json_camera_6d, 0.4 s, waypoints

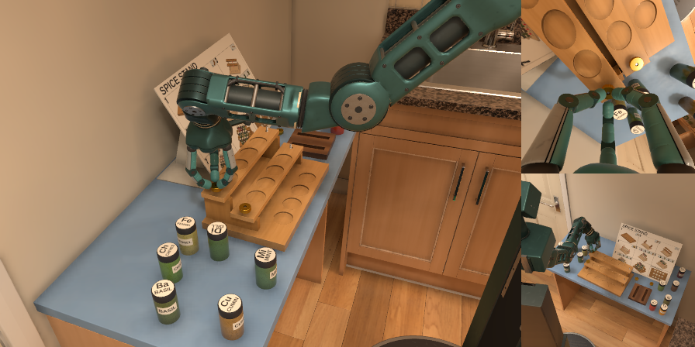R -98 13 942, 3 82 57, 1 57 -82, 13, tips 0 -13 153, 14 8 153, -14 8 153. Base. Camera 680, -3 -82 -57
{"arm": {"position": [-0.098, 0.013, 0.942], "rotation": [1.000, -0.029, -0.011, 0.008, 0.568, -0.823], "gripper": 0.013, "thumb": [0.000, -0.013, 0.153], "index": [0.014, 0.008, 0.153], "middle": [-0.014, 0.008, 0.153]}, "base": [0.000, 0.000, 0.000]}

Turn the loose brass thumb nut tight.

{"arm": {"position": [-0.096, 0.013, 0.944], "rotation": [0.617, -0.468, 0.633, 0.787, 0.337, -0.517], "gripper": 0.013, "thumb": [0.000, -0.012, 0.152], "index": [0.014, 0.009, 0.153], "middle": [-0.014, 0.007, 0.153]}, "base": [0.000, 0.000, 0.000]}
